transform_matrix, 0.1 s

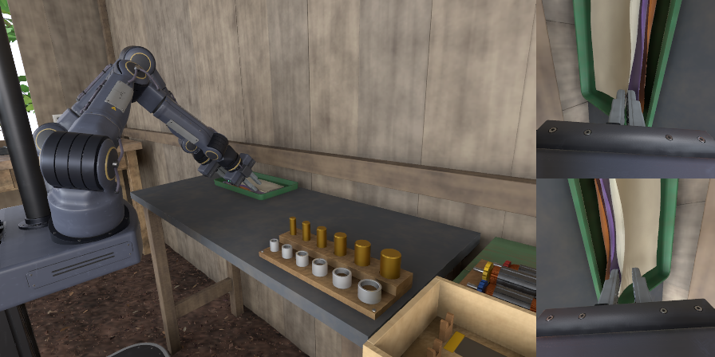R 613 -11 39, 67 3 -74, 74 3 67, 18. L 604 174 40, 67 2 -74, -74 -3 -67, 3. Base. Camera -17 -922 359, 58 77 -26, 79 -61 -6
right matrix: -0.042 0.742 0.669 0.613 0.999 0.031 0.028 -0.011 0.001 0.670 -0.743 0.039; gripper: 0.018
left matrix: 0.037 -0.741 0.671 0.604 -0.999 -0.028 0.024 0.174 0.001 -0.671 -0.741 0.040; gripper: 0.003
base: 0.000 0.000 0.000

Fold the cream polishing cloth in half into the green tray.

right matrix: -0.042 0.742 0.669 0.613 0.999 0.031 0.028 -0.011 0.000 0.670 -0.742 0.039
left matrix: 0.037 -0.739 0.673 0.604 -0.999 -0.028 0.024 0.173 0.001 -0.673 -0.739 0.040; gripper: 0.018
